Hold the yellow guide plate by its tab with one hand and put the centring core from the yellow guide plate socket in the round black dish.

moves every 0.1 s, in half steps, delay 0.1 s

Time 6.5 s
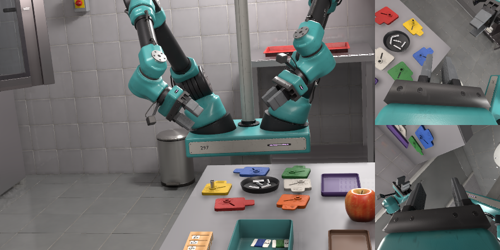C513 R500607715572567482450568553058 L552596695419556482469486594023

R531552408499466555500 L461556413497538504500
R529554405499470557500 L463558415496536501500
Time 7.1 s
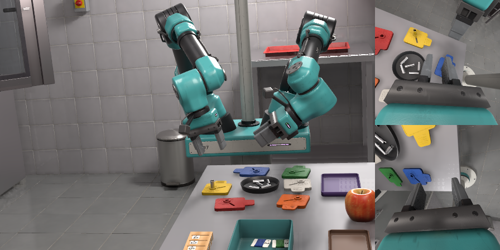C513 R510623684523597497407523529058 L540615669417555513510491599023

R521550434492492537500 L478552448488516500500
R515540454494494525500 L482540463490510500500
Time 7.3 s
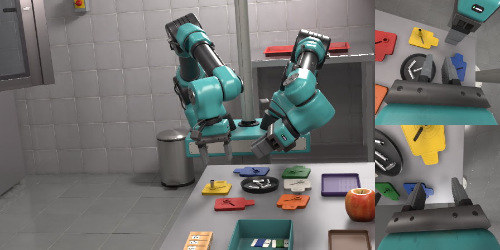C513 R513629676508600494404509526058 L537621662419556517517496598023

R506526473494498513500 L489524478494504501500
R504514486497500508500 L494512489496500501500
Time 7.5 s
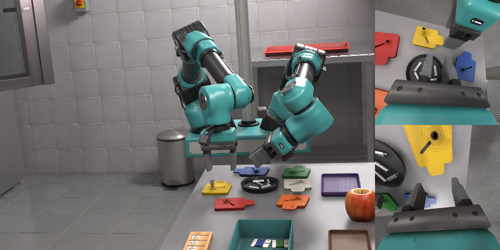C513 R515633671500600493403502524058 L536625659419556518521499598023

hold
hold
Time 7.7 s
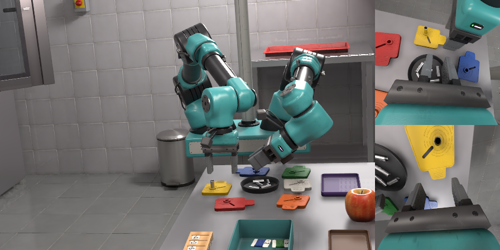C513 R515634670498600492403500524058 L535626658419556517521500598023

hold
hold
R496510501500500500488
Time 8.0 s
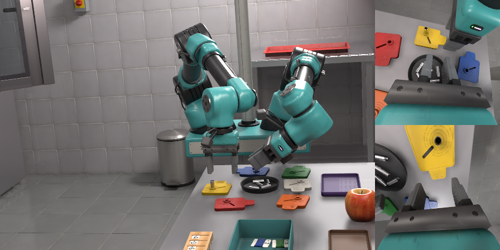C513 R515634670498600492403500524058 L535626658419556517521500598023

R494520501
R494526501500502500500
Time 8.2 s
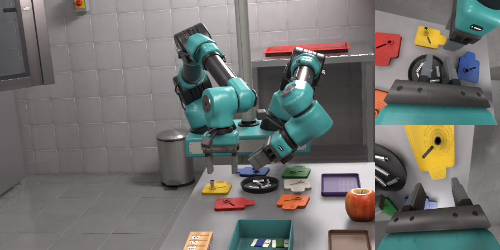C513 R515634671498600492403500524054 L535626658419556517520500598023

R496524501500502500496
R498520502
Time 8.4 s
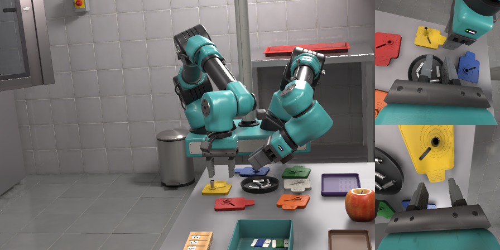C513 R514637671498600492403500525046 L535626658419556517520500598023

R500514500
R500508500
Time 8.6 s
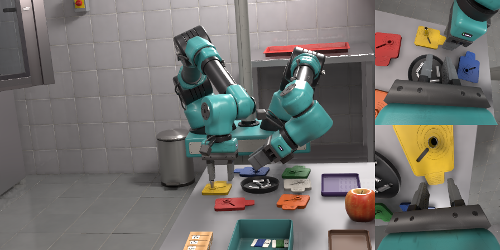C513 R514640671498600492403500525042 L535626658419556517520500598023

hold
hold
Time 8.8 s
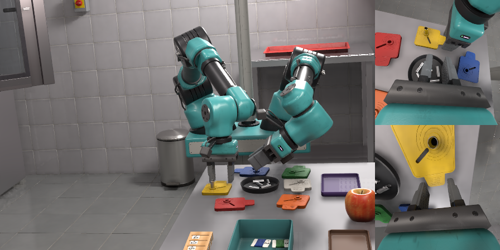C513 R514640671498600492403500525042 L535626658419556517520500598023

R500500500500500500460
R500500500500500500460
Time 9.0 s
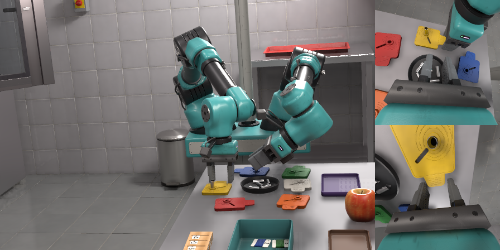C513 R514641671498600492403500525042 L535626658419556517520500598023

R500500500500500500462
hold
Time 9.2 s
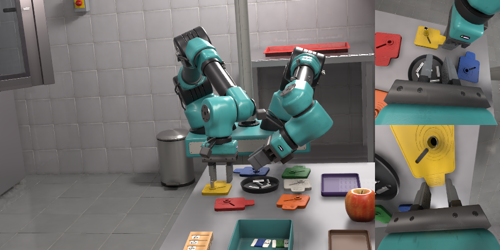C513 R514641671498600492403500525034 L535626658419556517520500598023

hold
hold
R497498508500492500500 L492502501
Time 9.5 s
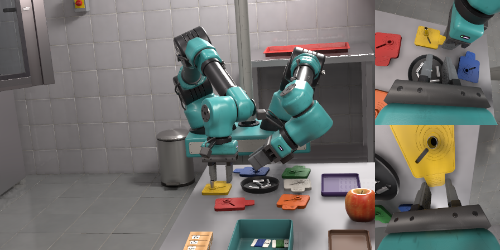C513 R514641671498600492403500525034 L535626658419556517520500598023

R494496515500482500500 L484502501
R488496524500472498500 L469506505
